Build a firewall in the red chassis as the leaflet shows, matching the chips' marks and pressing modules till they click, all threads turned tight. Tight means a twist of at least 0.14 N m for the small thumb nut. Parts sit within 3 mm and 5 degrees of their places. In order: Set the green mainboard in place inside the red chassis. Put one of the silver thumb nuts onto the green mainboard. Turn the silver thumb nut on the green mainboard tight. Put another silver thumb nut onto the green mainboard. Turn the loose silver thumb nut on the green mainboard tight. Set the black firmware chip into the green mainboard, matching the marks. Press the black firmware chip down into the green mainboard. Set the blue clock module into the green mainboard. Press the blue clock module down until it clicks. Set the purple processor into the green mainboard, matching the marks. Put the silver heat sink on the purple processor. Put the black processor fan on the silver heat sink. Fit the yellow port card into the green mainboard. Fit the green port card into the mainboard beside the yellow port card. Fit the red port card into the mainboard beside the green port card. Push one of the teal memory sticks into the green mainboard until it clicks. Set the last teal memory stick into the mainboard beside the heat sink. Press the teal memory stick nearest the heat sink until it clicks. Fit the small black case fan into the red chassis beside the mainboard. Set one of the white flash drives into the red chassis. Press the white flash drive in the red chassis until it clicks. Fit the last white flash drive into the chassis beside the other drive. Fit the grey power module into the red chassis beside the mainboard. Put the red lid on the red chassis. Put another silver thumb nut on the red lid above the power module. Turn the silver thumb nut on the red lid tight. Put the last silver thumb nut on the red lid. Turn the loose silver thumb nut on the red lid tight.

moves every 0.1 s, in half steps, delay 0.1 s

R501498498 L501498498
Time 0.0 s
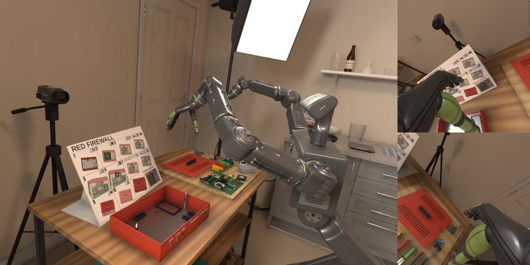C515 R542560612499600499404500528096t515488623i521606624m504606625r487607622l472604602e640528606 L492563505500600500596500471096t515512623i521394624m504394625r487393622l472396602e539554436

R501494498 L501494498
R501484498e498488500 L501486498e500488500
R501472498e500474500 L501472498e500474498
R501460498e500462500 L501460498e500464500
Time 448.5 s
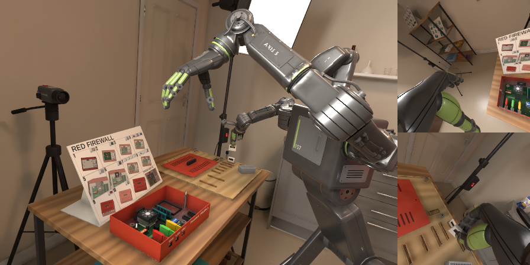C515 R570604600503599513512487598003t520539624i523558626m507555624r490543556l478542550e637537592 L497522405500600500597500523096t515512623i521394624m504394625r487393622l472396602e573513369

R588554540501548499500e529504489
R559568527501532499500e507514498
R532572513500516500500
R511564502500506500500
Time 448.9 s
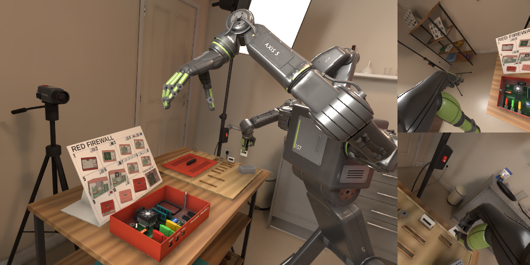C515 R586617607506599511541488590003t520539624i523558626m507555624r490543556l478542550e639539591 L498522405500600500597500523096t515512623i521394624m504394625r487393622l472396602e573514369

R503550500
R500526497
hold
R503498497
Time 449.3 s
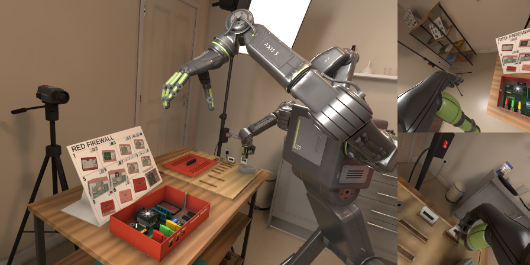C515 R586626608507599511542487590003t520539624i523558626m507555624r490543556l478542550e636541592 L497522405500600500597500523096t515512623i521394624m504394625r487393622l472396602e573513369

hold
hold
R500498500499494501500
R499496499496488504500
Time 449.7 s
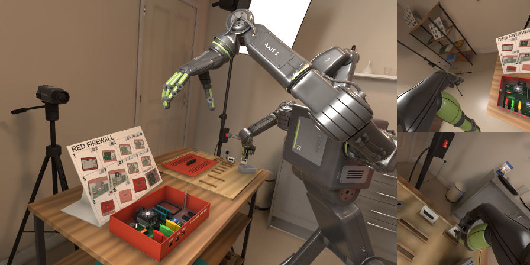C515 R587626608507599511542487590003t520539624i523558626m507555624r490543556l478542550e636541592 L498522404500600500597500523096t515512623i521394624m504394625r487393622l472396602e573513369

R500496497496486507500
R500496497496488507500
R501496499499492504500
R500496500
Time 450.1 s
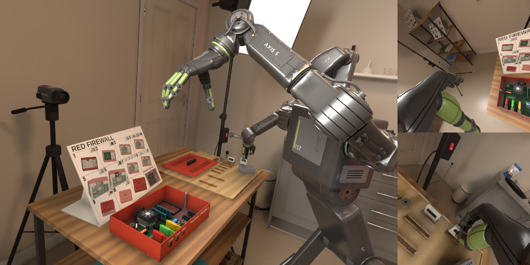C515 R586626608501600508534492594003t520539624i523558626m507555624r490543556l478542550e640539591 L498522404500600500597500523096t515512623i521394624m504394625r487393622l472396602e573513369

hold
hold
hold
R500502497499502499500
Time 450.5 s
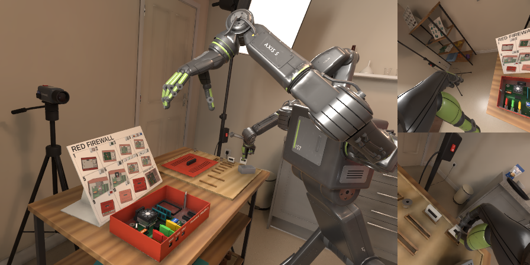C515 R586626608501600509533492594003t520539624i523558626m507555624r490543556l478542550e640539590 L497522405500600500597500523096t515512623i521394624m504394625r487393622l472396602e573513369

R500508497500502497500
R501512499
R501512499
R501510499
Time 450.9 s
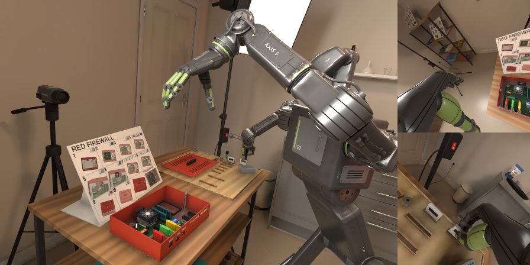C515 R586628608503600508534491594003t520539624i523558626m507555624r490543556l478542550e638540592 L498522405500600500597500523096t515512623i521394624m504394625r487393622l472396602e573513369

R501508499
R500506497
hold
hold
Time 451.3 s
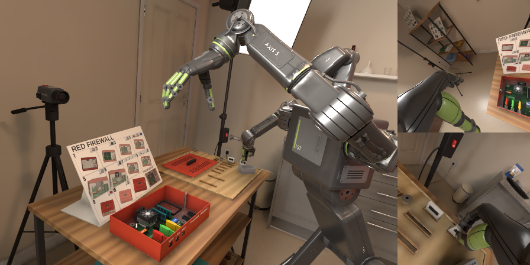C515 R586630608503600509534491594002t519539624i523558625m507555624r490543556l478542550e637540592 L498522404500600500597500523096t515512623i521394624m504394625r487393622l472396602e573513369

hold
R499502499t502512496i499494498m499495498
Rt501504499i500498499m500498499
Rt500499500i500501500m500501500
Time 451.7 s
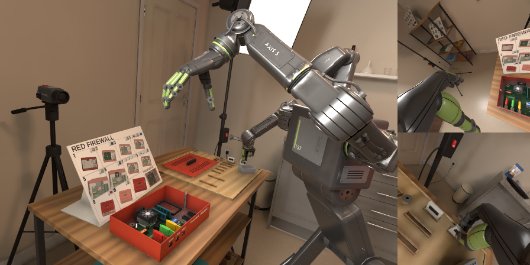C515 R586630608503600509534491594003t519539624i523558625m507555624r490543556l478542550e637540592 L498522404500600500597500523096t515512623i521394624m504394625r487393622l472396602e573513369

Rt500497500i500503500m500503500
Rt500496500i500505500m500505500
hold
Rt499497500i500502500m500503500r500499502l500499501
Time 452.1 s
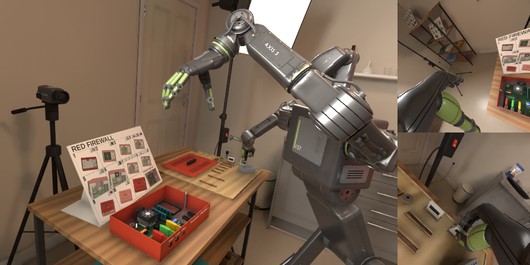C515 R586630608503600508534491594010t519535624i523562625m507559625r490543556l478542550e637540592 L497522405500600500597500523096t515512623i521394624m504394625r487393622l472396602e573513369

Rt498497500m500502500r500498503l500499503
Rt497497500r500498507l501498506
R501490499m499501501r500499504l501500504
R501480499m499501501l501500502e513498495
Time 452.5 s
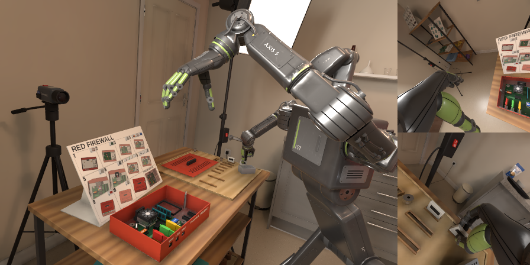C515 R586630608503600508534491594015t517532624i523563625m507562625r490541561l478540555e637540592 L498522404500600500597500523096t515512623i521394624m504394625r487393622l472396602e573513369

R501474499t499499501r500500502l500500502e514496494
R501472499e514494494
R503480500
Rr500500502l500500502
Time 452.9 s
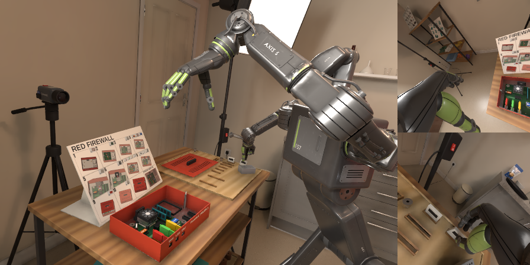C515 R586625608502600508534491594017t516531625i523563625m506563625r490541563l478540557e640539591 L498522404500600500597500523096t515512623i521394624m504394625r487393622l472396602e573513369

hold
R501498499l501500501
Rr500499501l501500501
hold
R500496497r500499501l500499501
hold
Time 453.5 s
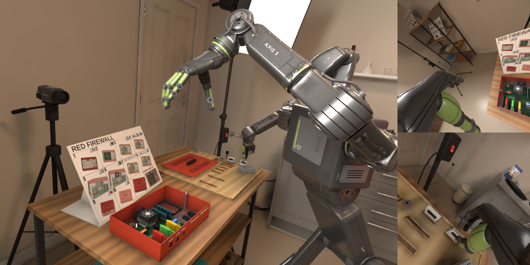C515 R586625608503600508534491594017t516531625i523563625m506563625r490540566l479540559e640539590 L498522405500600500597500523096t515512623i521394624m504394625r487393622l472396602e573513369

R500498497
hold
hold
R503492500497508500500i500501500m500501500
R504486501493516502500
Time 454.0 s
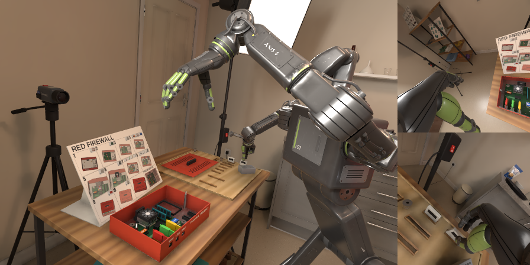C515 R586625607503600508534491594017t516531625i523563625m506563625r490540566l478539560e640539591 L498522405500600500597500523096t515512623i521394624m504394625r487393622l472396602e573513369

R506488503490522505500
R507496504489526506500
R507504504490524505500
R504510501493516505500
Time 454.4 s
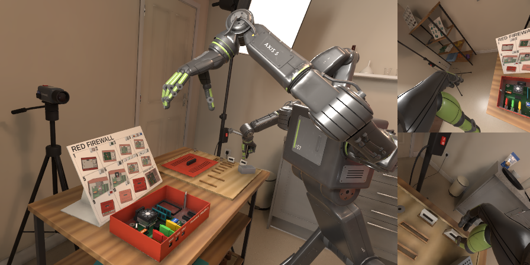C515 R586623608500600500550500587018t516531625i523564625m506564625r490540566l478539560e642541590 L498522404500600500597500523096t515512623i521394624m504394625r487393622l472396602e573513369

R503506500497508503500
hold
hold
hold
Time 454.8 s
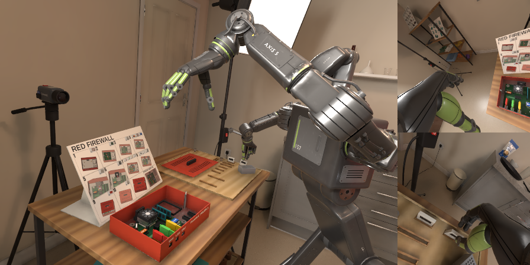C515 R587625608498600498555502584018t516531625i523564625m506564626r490540566l478539560e642542590 L498522405500600500597500523096t515512623i521394624m504394625r487393622l472396602e573513369

R499510499501498499500
R497522497501496499500
R497524497500496500500
R501518499
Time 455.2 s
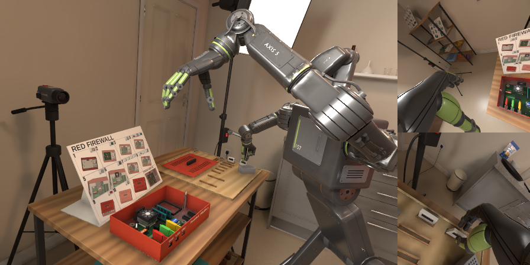C515 R586629608499600499553502585018t516531625i523564625m506564625r490540566l478539560e640543591 L498522405500600500597500523096t515512623i521394624m504394625r487393622l472396602e573513369

R501510499
hold
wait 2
Rt499507500i500495500m500495500
hold
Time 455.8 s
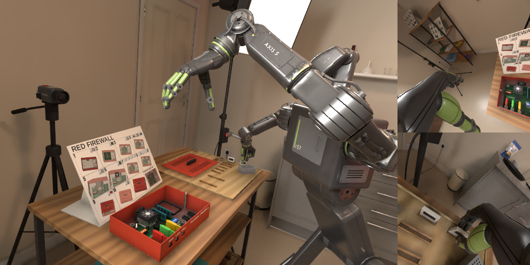C515 R586630608499600499553502585018t516531625i523564625m506563625r490540566l478539560e639543591 L498522405500600500597500523096t515512623i521394624m504394625r487393622l472396602e573513369

Ri500495500m500494500
Rt500503499i500499499m500499499
Rt501509497i500496499m500495498r500500499l501500499
Rt502517493i499492497m500493496r500500497l501500497
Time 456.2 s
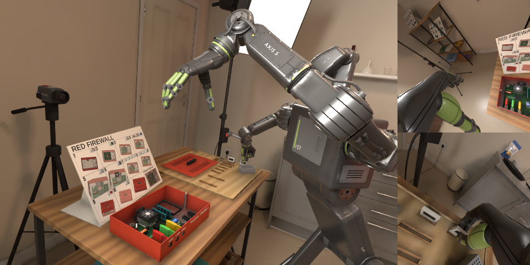C515 R586630608499600499553502585007t515537625i523559625m506559625r490540566l478539560e639543591 L498522405500600500597500523096t515512623i521394624m504394625r487393622l472396602e573513369

Rt503523490i498488496m499489495
Rt503525489i498487495m499488494r500500497
R501496499t502523490r500500497l501501497
R501494499
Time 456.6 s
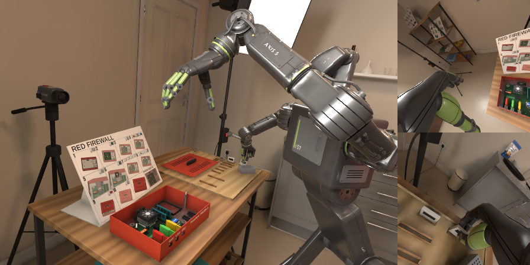C515 R586630608499600499553502585003t515540624i524557625m506557625r490540563l479539557e639543591 L498522405500600500597500523096t515512623i521394624m504394625r487393622l472396602e573513369

R501488499t502522491i497489496m499489495r500500497
R501484499t502521491i497490496m499490495r500500497l500500498e508500497
R501476499t502519492m500490496l500500498e510500495
R501466499t502518493i498490496m500491496r500501497l500500498e513494495
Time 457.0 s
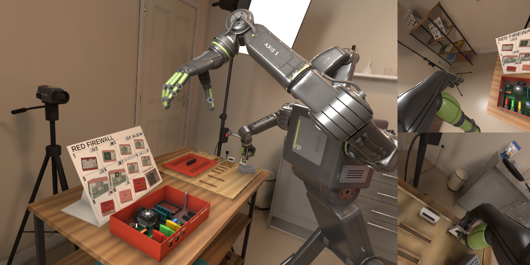C515 R586628608499600499553502585003t515540624i523557625m505557625r490540559l479540554e641543590 L497522404500600500597500523096t515512623i521394624m504394625r487393622l472396602e573513369

R501458499l500501498e517492494
R501456499t502517494i499491497
R501466499t502516494m500492496r499501499
Rl500501499
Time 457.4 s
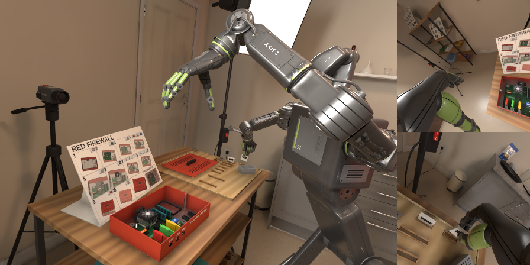C515 R586620608499600499553502585003t515539624i523557625m506557625r491541557l479541552e644541589 L498522405500600500597500523096t515512623i521394624m504394625r487393622l472396602e573513369

Rt502515494i498492497m500493497r499502499
Rt502514495i498493497
Rt501513495m499494497
R498484496500498500500t501512496i499494498
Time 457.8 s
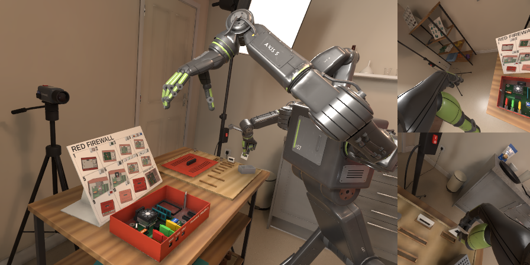C515 R586619608499600499553502585003t515539624i523557625m507557625r490542556l478542551e644540589 L498522405500600500597500523096t515512623i521394624m504394625r487393622l472396602e573513369

R495462493500496500500i499493498
R479446484500488500500t502513495
R456440468500474500500
R436446452500458497500
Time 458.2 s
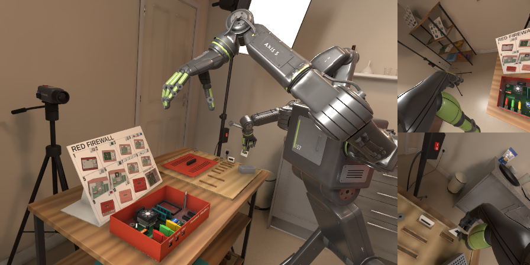C515 R583611606499600498547502588003t515539624i523557625m506557625r490542556l478542551e643538589 L498522405500600500597500523096t515512623i521394624m504394625r487393622l472396602e573513369

R418460438501446496500e447502522
R408476432501440496500
R406488428501438499500
R408496423501436499500t501514495i499492496
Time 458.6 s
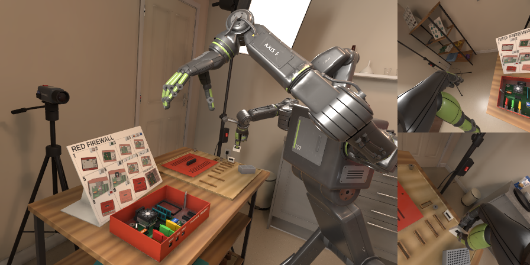C515 R565603593502600500508500600003t515539624i523557625m506557625r490542556l478542551e630538594 L497522405500600500597500523096t515512623i521394624m504394625r487393622l472396602e573513369

R410498420501434499500
R413498417501434499500
R417498416501434499500t502516494i498491497m499492497
R421496411503434500500t502519493i498490497m499491496
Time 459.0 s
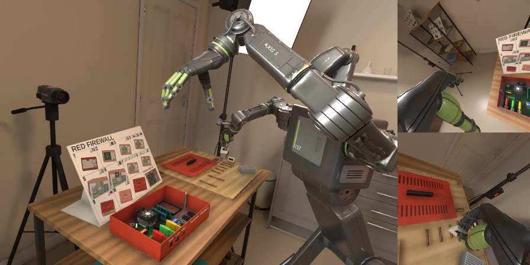C515 R545603575504600503459499591003t515539624i524557624m506558625r490542556l478542551e611539597 L497522405500600500597500523096t515512623i521394624m504394625r487393622l472396602e573513369

R427496408501434501500t502520492
R432498402501434501500t502519492
R438498399503436500500t502517493m500492496
R445496395503436500500t502515494i498491496
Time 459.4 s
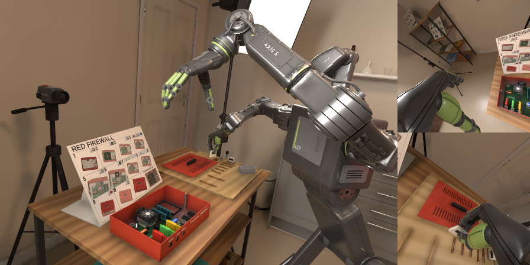C515 R529603555502600506420498560003t515539624i523557625m506557625r490542556l478542551e593541596 L497522405500600500597500523096t515512623i521394624m504394625r487393622l472396602e573513369

R452498393501434501500t502514495m500493497
R458498389503434503500t501514495i499492497
R465496387503436503500e427510473
R472496385501438501500e428504469
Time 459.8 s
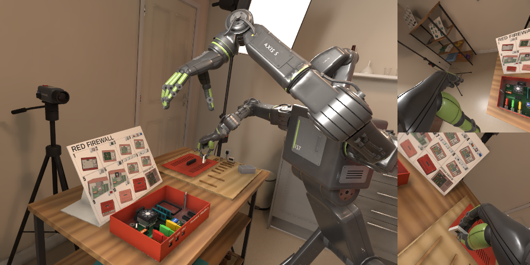C515 R518603532498600510401497515003t515539624i523557625m506557625r490542556l478542551e576545590 L497522404500600500597500523096t515512623i521394624m504394625r487393622l472396602e573513369

R478496385500438503500e432502465
R484498382500440503500
R489498382502440504500t502514495i498493497m499494497
R495498381502442504500t502513495
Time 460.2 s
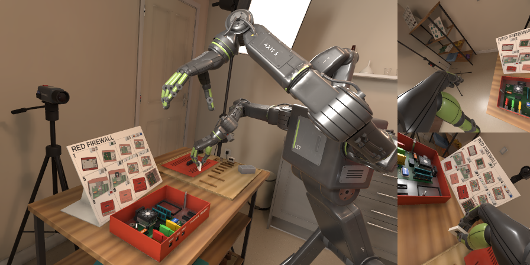C515 R512603506492599509405496469003t515539624i524557625m506557625r490542556l478542551e561546581 L497522404500600500597500523096t515512623i521394624m504394625r487393622l472396602e573513369

R498498381500442503500
R498502381500444503500t502514495e437504439
R501508384500446503500t502516494i499491497m500493497e439502433
R504524392499450501500t502518493i498490496m500492496e448512433
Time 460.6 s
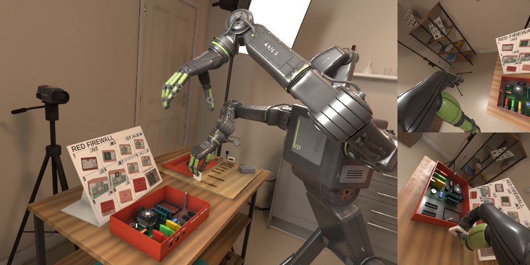C515 R511604480487599506427494432003t515539624i523557625m506557625r490542556l478542551e547547567 L497522404500600500597500523096t515512623i521394624m504394625r487393622l472396602e573513369

R503544405497458503500t502519493e456522433
R503562435497472503500t502518493
R503574473499488501500
R504574498
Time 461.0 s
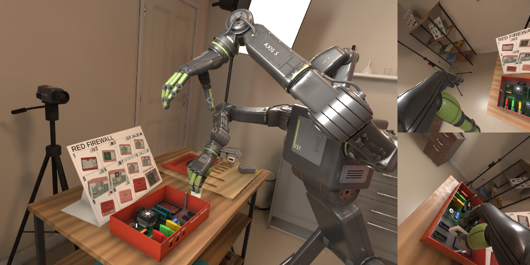C515 R511614462484599502448493415003t515539624i523557625m506557625r490543556l478542551e540553557 L497522404500600500597500523096t515512623i521394624m504394625r487393622l472396602e573513369

R503562506
R502540504
R501516501t502517494m499493497
hold
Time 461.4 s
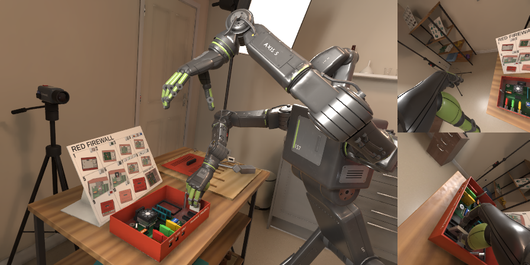C515 R511626463485599501448493415003t515539624i523557625m506557625r490543556l478542551e541559556 L497522404500600500597500523096t515512623i521394624m504394625r487393622l472396602e573513369

hold
hold
Rt502516494i499491497m500493497
R501498501t502515494
Ri499492497
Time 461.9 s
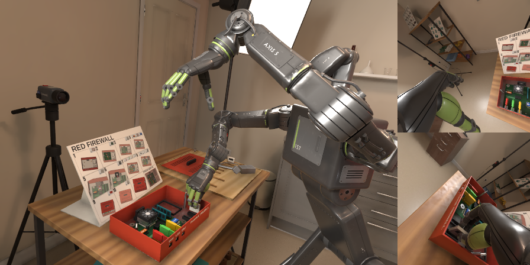C515 R511626463484599501448493415003t514539624i523557625m506557625r490543556l478542551e541559556 L497522404500600500597500523096t515512623i521394624m504394625r487393622l472396602e573513369

R501498501t502514495m500494498
R501498501t502513496
hold
Ri499493497
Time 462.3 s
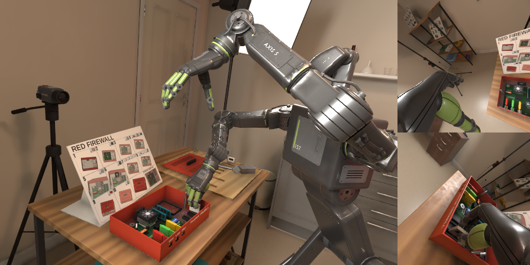C515 R511626463484599501448493415003t514539624i523556625m506557625r490543556l478542551e541559556 L497522404500600500597500523096t515512623i521394624m504394625r487393622l472396602e573513369

Rt501512496i499494498m500495498
R503502500501500501500t501510496m500496498
R503506497500502503500t501509497i499495498
R503508497t501508497
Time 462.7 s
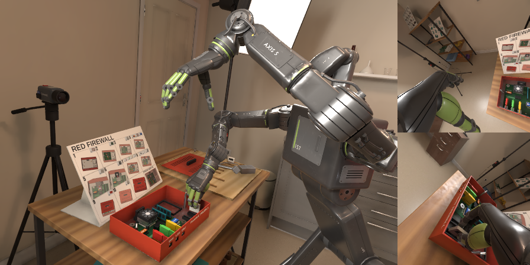C515 R511627463484599502448493415004t514538624i523557625m506557625r490543556l478542551e541560556 L497522404500600500597500523096t515512623i521394624m504394625r487393622l472396602e573513369

R501506499t501510497
R503506500t502512496i499494498m500495498
R503504500t502514495i499493497
R503504500m499494497
